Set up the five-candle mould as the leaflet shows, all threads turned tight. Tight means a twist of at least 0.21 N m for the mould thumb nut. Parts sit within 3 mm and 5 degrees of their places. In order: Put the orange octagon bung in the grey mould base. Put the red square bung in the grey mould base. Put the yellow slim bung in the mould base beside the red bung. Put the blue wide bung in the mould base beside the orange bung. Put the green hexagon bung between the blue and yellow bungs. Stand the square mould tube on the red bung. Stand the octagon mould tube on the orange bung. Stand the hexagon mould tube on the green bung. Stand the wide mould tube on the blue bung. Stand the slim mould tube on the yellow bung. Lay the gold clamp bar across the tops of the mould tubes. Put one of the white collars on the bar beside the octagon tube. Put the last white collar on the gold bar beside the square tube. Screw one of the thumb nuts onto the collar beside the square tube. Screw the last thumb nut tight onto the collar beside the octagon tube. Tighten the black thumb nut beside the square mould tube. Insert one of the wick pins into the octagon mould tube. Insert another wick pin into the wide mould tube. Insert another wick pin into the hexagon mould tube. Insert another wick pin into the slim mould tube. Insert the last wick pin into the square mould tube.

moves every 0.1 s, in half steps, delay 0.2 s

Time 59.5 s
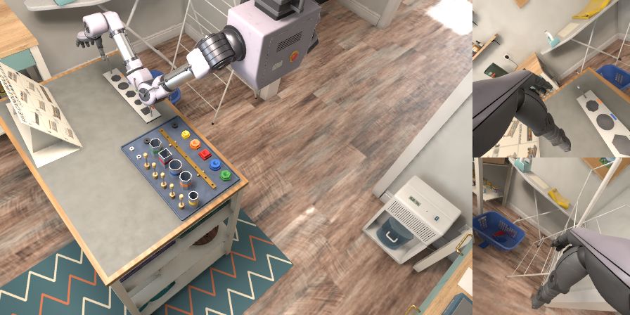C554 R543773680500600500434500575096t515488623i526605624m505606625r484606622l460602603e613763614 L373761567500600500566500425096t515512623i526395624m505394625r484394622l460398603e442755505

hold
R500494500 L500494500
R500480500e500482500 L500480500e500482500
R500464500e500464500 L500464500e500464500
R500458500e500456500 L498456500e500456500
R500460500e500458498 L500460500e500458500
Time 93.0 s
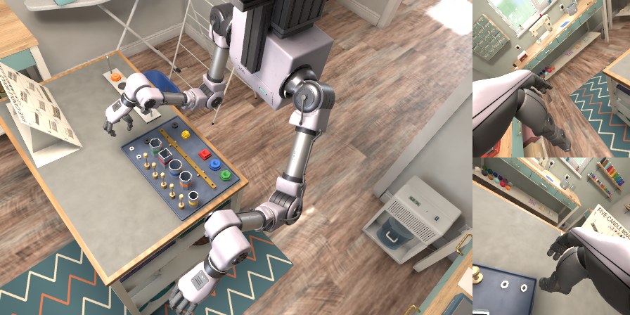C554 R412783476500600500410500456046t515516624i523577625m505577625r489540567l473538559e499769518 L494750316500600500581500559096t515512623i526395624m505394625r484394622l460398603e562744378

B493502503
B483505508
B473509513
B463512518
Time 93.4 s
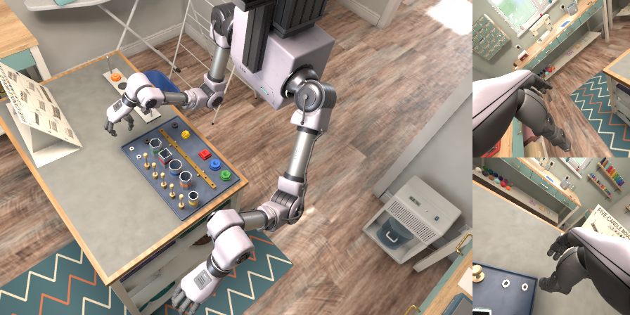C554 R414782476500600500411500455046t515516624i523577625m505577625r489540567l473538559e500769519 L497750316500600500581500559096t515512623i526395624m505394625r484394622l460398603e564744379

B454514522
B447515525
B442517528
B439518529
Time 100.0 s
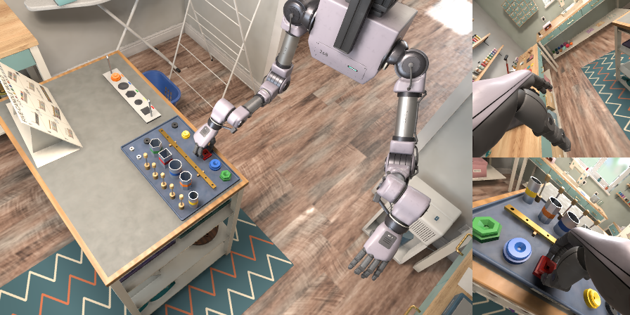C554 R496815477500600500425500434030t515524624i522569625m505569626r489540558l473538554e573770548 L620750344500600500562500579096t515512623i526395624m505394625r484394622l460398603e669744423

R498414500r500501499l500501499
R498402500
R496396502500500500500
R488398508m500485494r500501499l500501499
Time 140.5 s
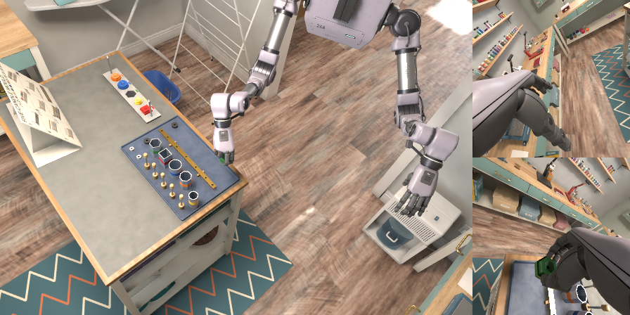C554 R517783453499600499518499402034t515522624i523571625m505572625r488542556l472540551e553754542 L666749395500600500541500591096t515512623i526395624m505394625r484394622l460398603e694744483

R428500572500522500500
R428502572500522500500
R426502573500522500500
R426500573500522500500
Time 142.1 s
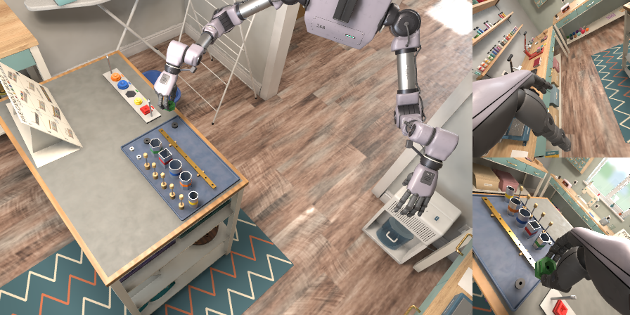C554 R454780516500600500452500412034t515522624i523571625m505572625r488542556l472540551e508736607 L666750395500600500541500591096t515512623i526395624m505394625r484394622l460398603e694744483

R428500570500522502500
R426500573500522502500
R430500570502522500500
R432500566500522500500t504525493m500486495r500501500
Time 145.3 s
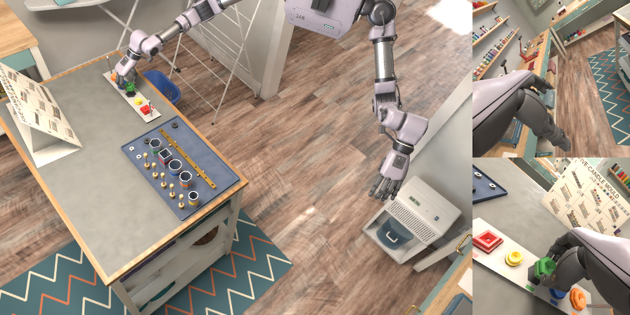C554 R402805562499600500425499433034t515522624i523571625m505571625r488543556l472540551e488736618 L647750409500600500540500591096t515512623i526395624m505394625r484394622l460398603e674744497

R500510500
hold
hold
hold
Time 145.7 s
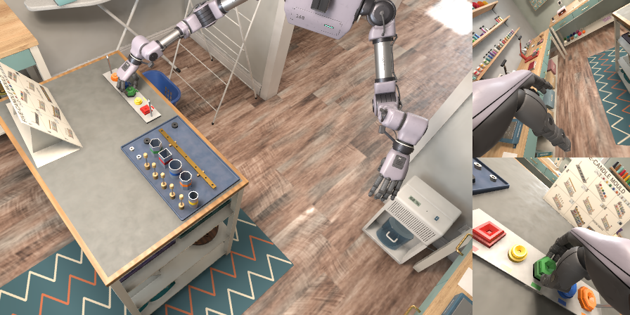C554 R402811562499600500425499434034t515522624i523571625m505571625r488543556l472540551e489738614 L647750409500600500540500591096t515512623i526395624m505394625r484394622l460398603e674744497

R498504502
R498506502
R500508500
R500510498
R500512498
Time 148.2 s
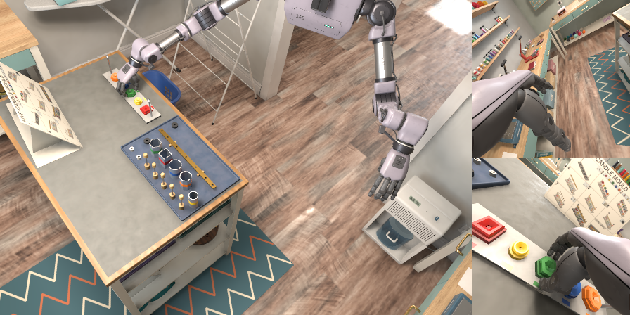C554 R401814562499600500425499434048t515515624i523579625m505578625r488542560l473539554e489739611 L647750409500600500540500591096t515512623i526395624m505394625r484394622l460398603e674744497

R498440502r500499504l500499503
R498418502l500500502
R500402498l500500501
R506396490
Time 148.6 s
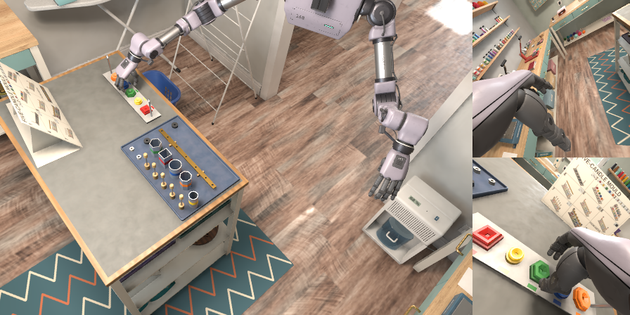C554 R401805563498600500425499434049t515515624i523578625m505578625r489541565l473538559e488737617 L647750409500600500541500591096t515512623i526395624m505394625r484394622l460398603e674744497

R515410473
R530440445
R543470420t500499500i500502500m500502500
R551490410
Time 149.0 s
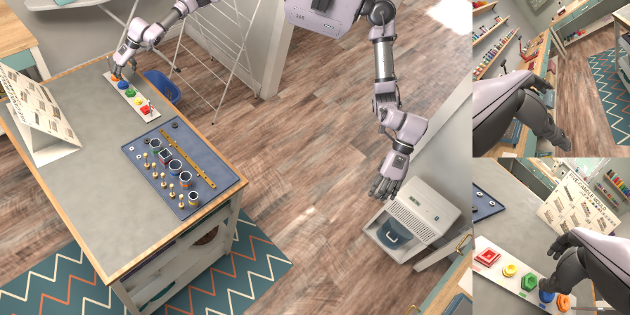C554 R403784558498600500425499434049t515515624i523578625m505578625r489541566l473538559e483723628 L647750409500600500540500591096t515512623i526395624m505394625r484394622l460398603e674744497

R551498408
R551500406
R549500408
R551502406
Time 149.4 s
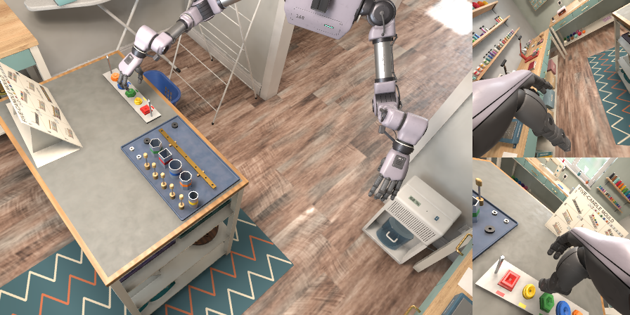C554 R414782539499600500425499434051t515514624i523580625m505580625r489541566l473538559e487734619 L647750409500600500540500591096t515512623i526395624m505394625r484394622l460398603e674744497

R551502406
R551500408
R551500408502500498500
R551502406
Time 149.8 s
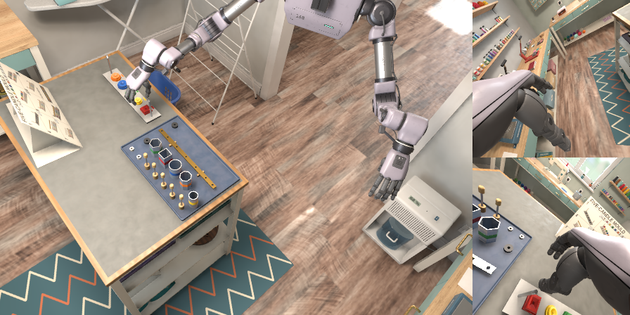C554 R426782518499600500425499434051t515514624i523580625m505580625r489541566l473538559e495746599 L647750409500600500540500591096t515512623i526395624m505394625r484394622l460398603e674744497

R551502406
R551500408
R549500410
R549500408
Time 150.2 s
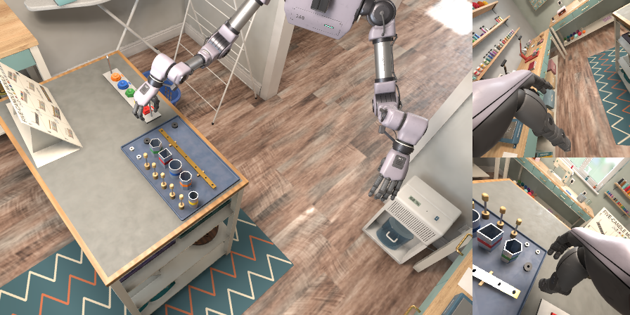C554 R437782498500600501425500434051t515514624i523580625m505580625r489541566l473538559e505750577 L647750409500600500540500591096t515512623i526395624m505394625r484394622l460398603e674744497

R551502408
R551502408
R545510416
R538534431
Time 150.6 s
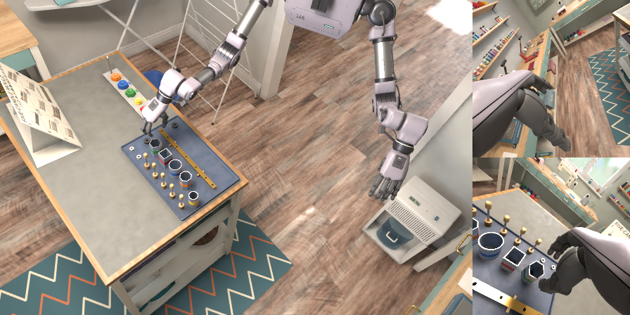C554 R448782477500600501425500434051t515514624i523580625m505580625r489541566l473538559e515747558 L647750409500600500540500591096t515512623i526395624m505394625r484394622l460398603e674744497

R527552455
R513552480
R502538496
R498526502
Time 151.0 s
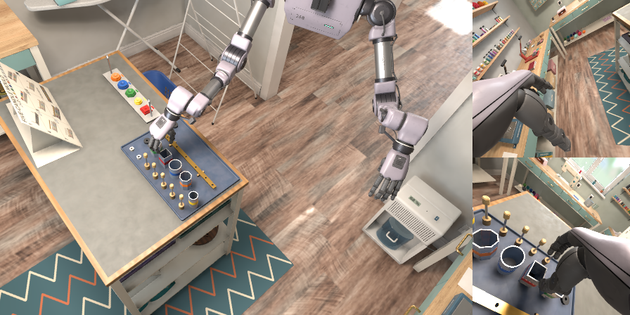C554 R456790464500600501425500434051t515514624i523580625m505580625r489541566l473538559e522741546 L647750409500600500540500591096t515512623i526395624m505394625r484394622l460398603e674744497

R498512502
hold
hold
R500500500
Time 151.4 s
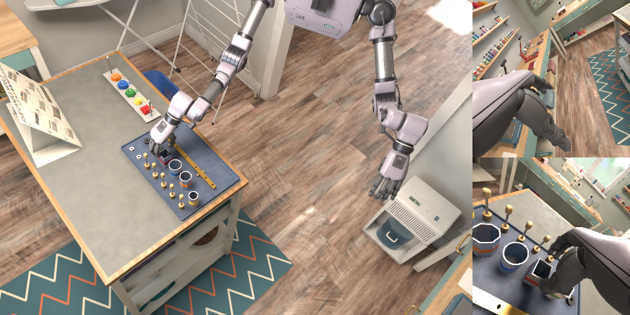C554 R455795464500600501425500434051t515514624i523580625m505580625r489541566l473538559e522741545 L647750409500600500540500591096t515512623i526395624m505394625r484394622l460398603e674744497

hold
hold
hold
R502500500
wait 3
R500518500500500498500
R498536500
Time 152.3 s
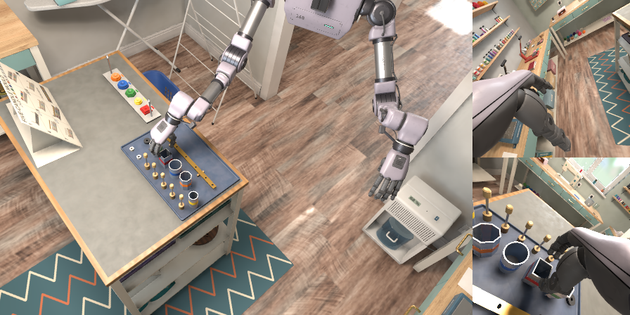C554 R456795464500600500425500434051t515514624i523580625m505580625r489541566l473538559e522741545 L647750409500600500540500591096t515512623i526395624m505394625r484394622l460398603e674744497

R498540500
R500532500
R502518500498500500500
hold
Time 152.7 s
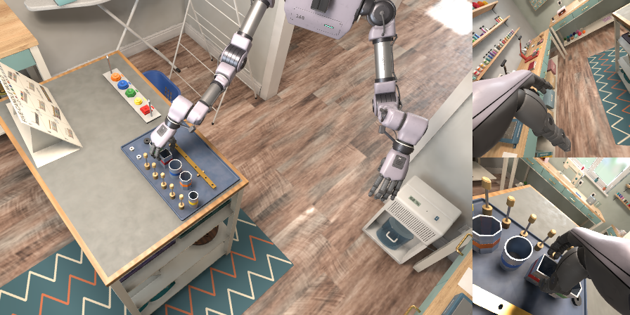C554 R455802464501600501425501434051t515514624i523580625m505580625r489541566l473538559e521740544 L647750409500600500540500591096t515512623i526395624m505394625r484394622l460398603e674744497

hold
Rt500502500i500498500m500499500
Rt500505500i500495500m500495500
Rt500505500
Rt500504500i500495500m500495500
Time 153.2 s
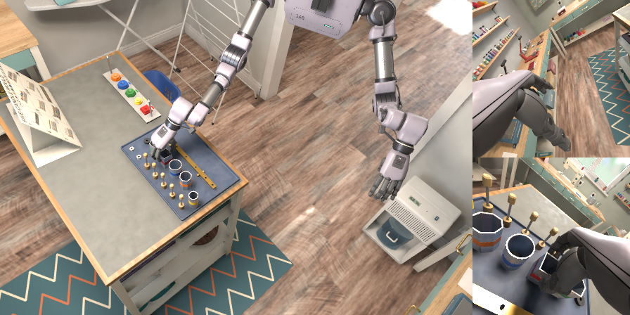C554 R456803464501600500425500434051t515514624i523580625m505580625r489541566l473538559e521740544 L647750409500600500540500591096t515512623i526395624m505394625r484394622l460398603e674744497

Rt500504500i500495500m500496500
Ri500495500m500496500
Rt500499500i500501500m500495500
Rt501508499i500497499m500497499
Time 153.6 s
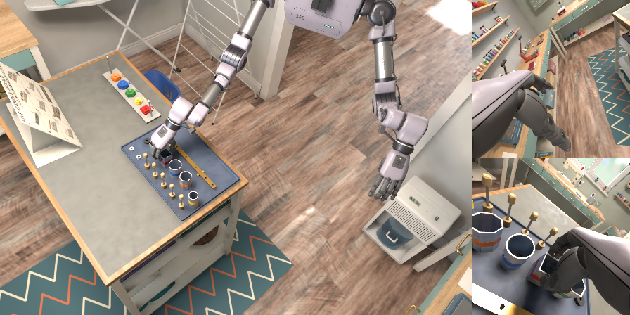C554 R455803464501600500425500434040t515519624i523574625m505574625r489541566l473538559e521740544 L647750409500600500540500591096t515512623i526395624m505394625r484394622l460398603e674744497

Rt502525494i499489498m500491497r500500498l500500498
Rt504539486i499481495m500484494r500500497
Rt504540484i498479494m500481493r500500497l500500497
Rt505540484i498477493m500479492r500500497
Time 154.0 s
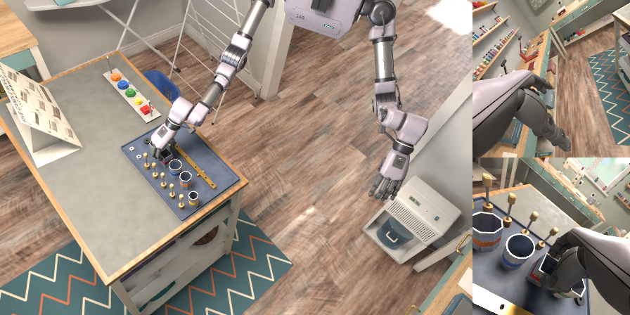C554 R456803464501600500425500434036t515521624i523572625m505572625r489541565l473538559e521740544 L647750409500600500540500591096t515512623i526395624m505394625r484394622l460398603e674744497

Rr500500497l500500498
Rr500500497l500500498
Rr500501497l500500498
R500496500
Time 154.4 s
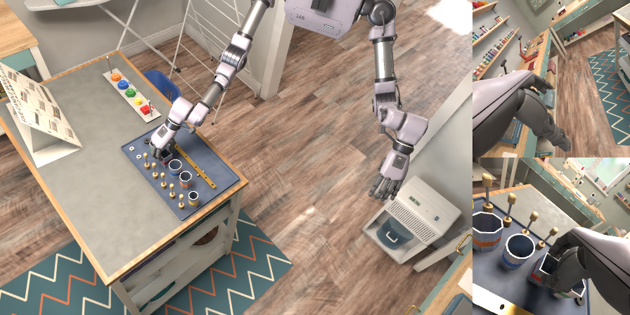C554 R455803464501600500425500434034t514522624i523572625m505572625r489541561l473538556e521740544 L647750409500600500540500591096t515512623i526395624m505394625r484394622l460398603e674744497

R500474500r500501497l500501498
R498446500
R498422498
R498406500r500501499l500501499
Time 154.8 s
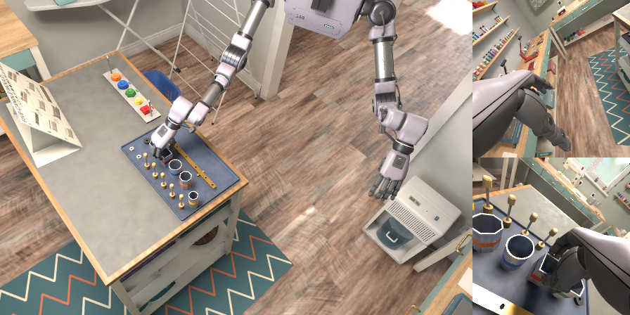C554 R456801464501600500425500434034t514522624i523572625m505572625r488542558l473538553e522740545 L647750409500600500540500591096t515512623i526395624m505394625r484394622l460398603e674744497

R498398502
R496400508
R485418533l500501499
R472444563
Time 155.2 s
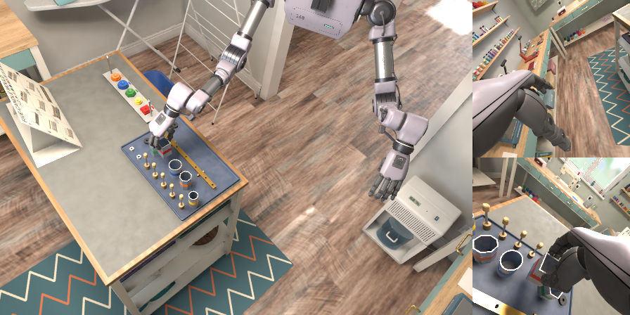C554 R455782464500600499425500434034t514522624i523572625m505572625r488543556l472539552e521741546 L647750409500600500540500591096t515512623i526395624m505394625r484394622l460398603e674744497

R463470583
R459490591
R459500593
R457500597
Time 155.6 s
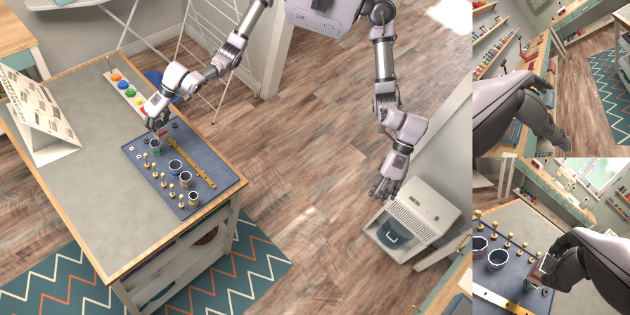C554 R450768476500600499425500434034t514522624i523572625m505572625r488543556l472540551e515745554 L647750409500600500541500591096t515512623i526395624m505394625r484394622l460398603e674744497

R459500593
R459502591
R457500595
R459500593
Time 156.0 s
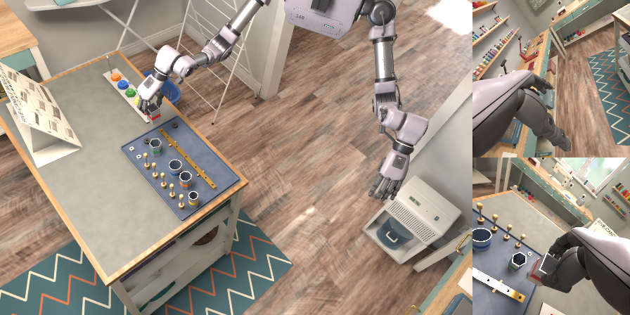C554 R441768497500600500425500434034t514522624i523572625m505572625r488543556l472540551e505749574 L647750409500600500541500591096t515512623i526395624m505394625r484394622l460398603e674744497

R459500591
R459502595
R459506593500502500500
R463516585t507540483
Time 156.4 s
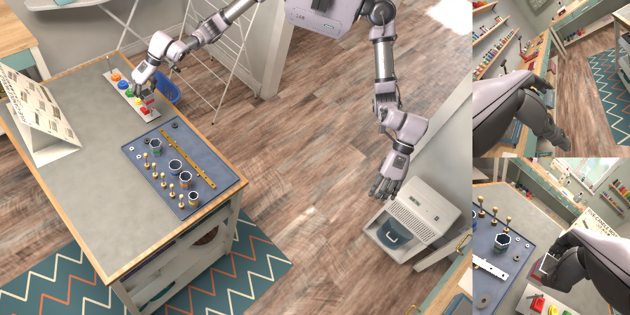C554 R432769518500600500425500434034t514522624i523572625m505572625r488543556l472540551e494745599 L647750409500600500541500591096t515512623i526395624m505394625r484394622l460398603e674744497

R476548557
R487580530
R496590510
R498584502
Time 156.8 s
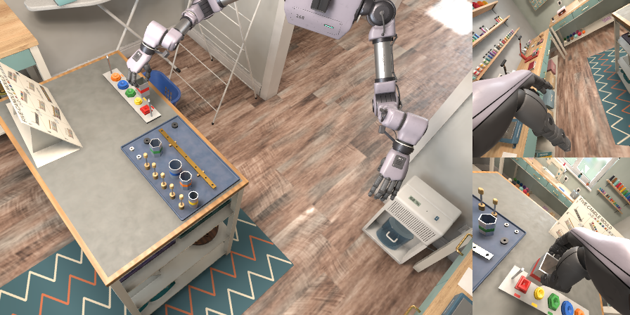C554 R424774535500600500425500434034t515522624i523572625m505572625r488543556l472540551e487733621 L647750409500600500541500591096t515512623i526395624m505394625r484394622l460398603e674744497

R500562500
R502542500
R500522500
R500512500
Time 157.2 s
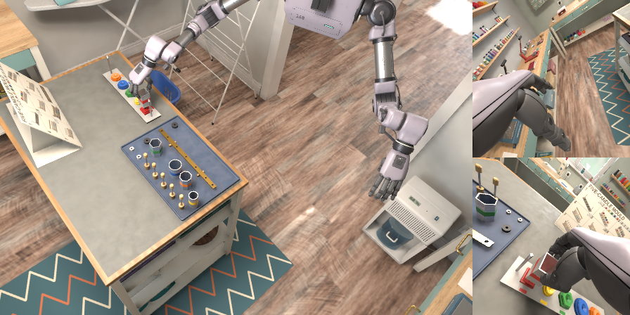C554 R424791537501600500425500434034t516522624i523572625m505572625r488543556l472540551e493742617 L647750409500600500540500591096t515512623i526395624m505394625r484394622l460398603e674744497

hold
Rt504540483
R500500498
hold
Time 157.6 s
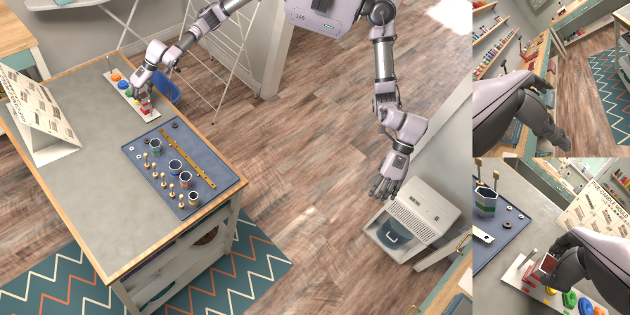C554 R424795537500600500425500434034t516522624i523572625m505572625r488543556l472540551e495744616 L647750409500600500540500591096t515512623i526395624m505394625r484394622l460398603e674744497

R500500500
R500504500500498500500
R500508500498496498500
R500512500
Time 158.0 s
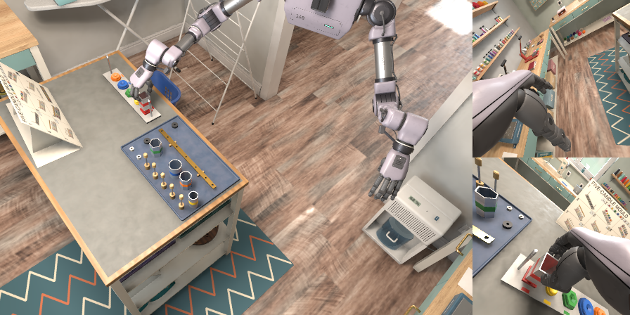C554 R424795537500600500425500434034t515522624i523572625m505572625r488543556l472540551e495744616 L647750409500600500540500591096t515512623i526395624m505394625r484394622l460398603e674744497

R500514500
R500516500
R500514500
R500514500
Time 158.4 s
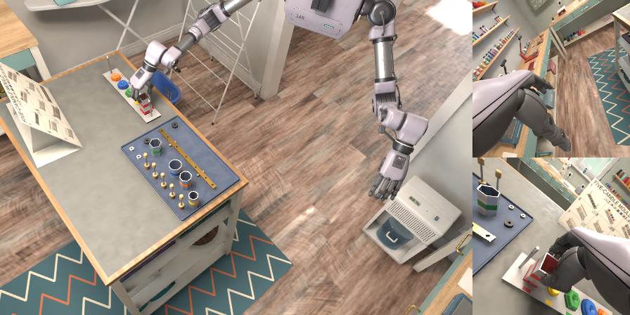C554 R424798537501600499426500433034t515522624i523572625m505572625r488543556l472540551e495745615 L647750409500600500540500591096t515512623i526395624m505394625r484394622l460398603e674744497

R500514500
R502512500
R502512502
hold
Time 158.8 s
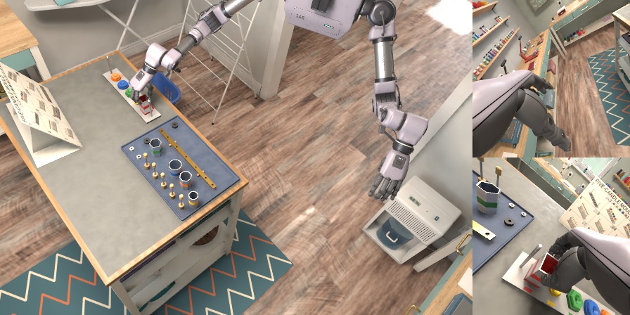C554 R424800536501600499426500433034t515522624i523571625m505571625r488543556l472540551e496746614 L647750409500600500540500591096t515512623i526395624m505394625r484394622l460398603e674744497

hold
R502506502t502522495i499489498m500490497
R502500502t500501500i500500501m500499500
R502500502t500499500i500501500m500501500
hold
Rt500500499i500500499
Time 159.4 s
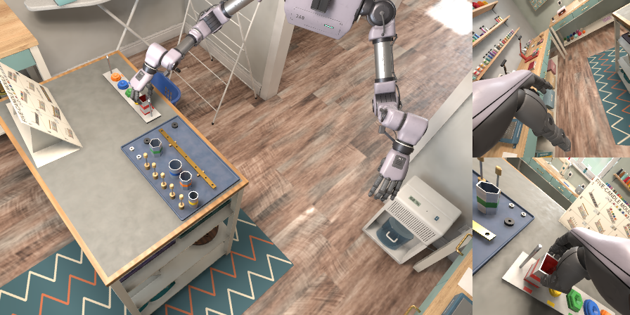C554 R424799536501600499426500433036t514520624i523572626m505572625r488543556l472540551e496746614 L647750409500600500540500591096t515512623i526395624m505394625r484394622l460398603e674744497

Ri500501500m500501500
Rt500496500i500504500m500504500
Rt500492500i501509500m500509500r500498505l500499504
Rt501494501i501507500m500507500r500497506l501497505
R500498500t501498500i500503500m500502500r500498507l501498506
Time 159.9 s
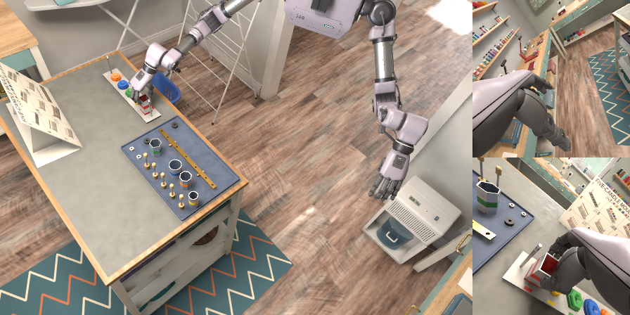C554 R424800537501600499426500433041t514518624i523575625m505575625r488543556l472540551e496746614 L647750409500600500540500591096t515512623i526395624m505394625r484394622l460398603e674744497

R500482500t500501500i500499500r500499505l500499504
R500458498t500502500i500498500r500500504l500500503
R504434492
R509420482t500499500i500501500m500501500l500500501
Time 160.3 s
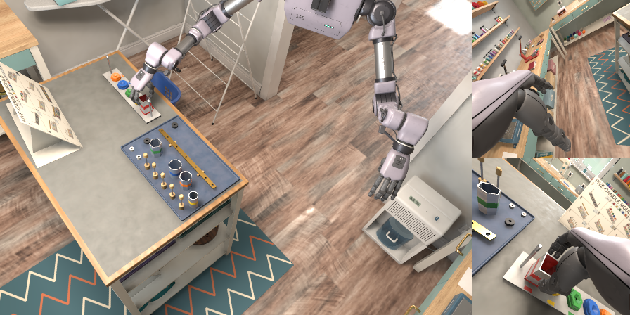C554 R424798537501600499426500433052t515513624i524581625m505580625r489540564l473538557e495745615 L647750409500600500540500591096t515512623i526395624m505394625r484394622l460398603e674744497

R525434457t500497500i500503500m500503500
R544468430
R555492414
R555498412
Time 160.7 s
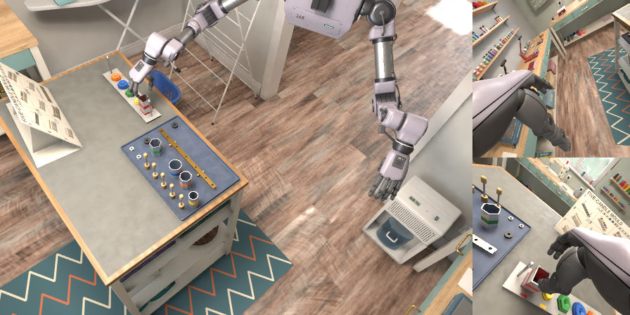C554 R426783532501600499426500433053t515513624i524581625m505581625r489540566l473538559e492741616 L646750409500600500540500591096t515512623i526395624m505394625r484394622l460398603e674744497

R553498410
R555500410
R555502412502500502500
R557502410
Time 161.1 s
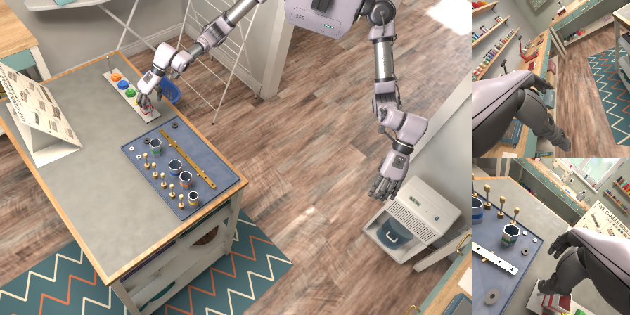C554 R439782513501600499426500433056t515511624i524582625m505583625r489540566l473538559e502752594 L647750409500600500540500591096t515512623i526395624m505394625r484394622l460398603e674744497

R555500412
R553500412
R553500412
R553500412
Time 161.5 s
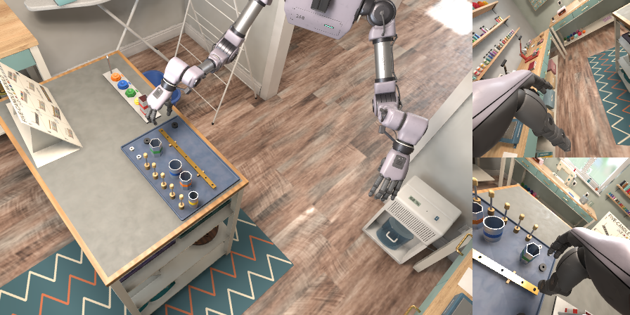C554 R451782493501600500426500433056t515511624i524582625m505583625r489540566l473538559e515755573 L647750409500600500540500591096t515512623i526395624m505394625r484394622l460398603e674744497

R555500412
R553500414
R546500428500502500500
R536498443
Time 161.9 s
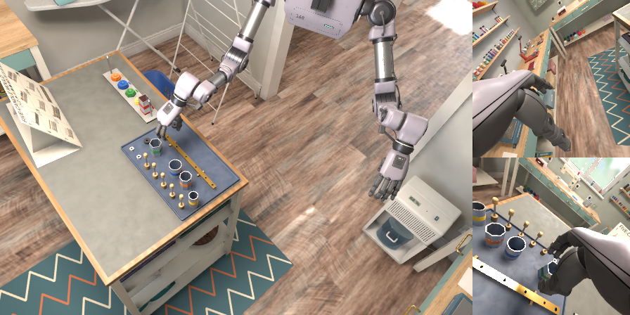C554 R463782473501600500426500433056t515511624i524582625m505583625r489540566l473538559e526751555 L647750409500600500540500591096t515512623i526395624m505394625r484394622l460398603e674744497

R521500467
R508500488
hold
hold
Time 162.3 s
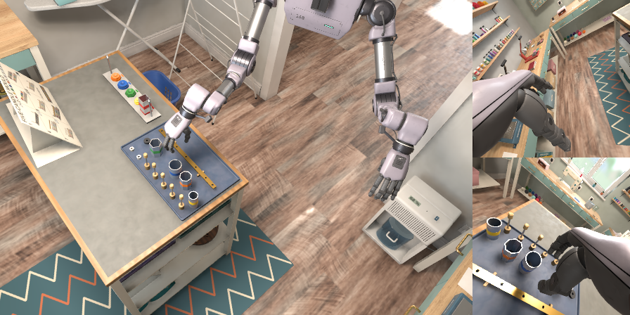C554 R471782461501600500425500434056t515511624i524582625m505583625r489540566l473538559e532745545 L647750409500600500540500591096t515512623i526395624m505394625r484394622l460398603e674744497

hold
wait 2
R498502500
hold
hold
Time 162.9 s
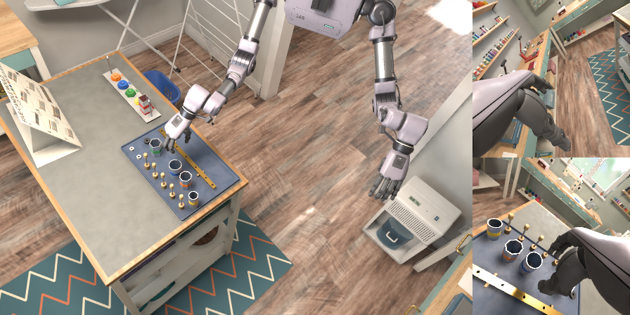C554 R471782461500600500425500434056t515511624i524582625m505583625r489540566l473538559e532745545 L647750409500600500540500591096t515512623i526395624m505394625r484394622l460398603e674744497

hold
B505505500
B515514500
B525524500
B532531500
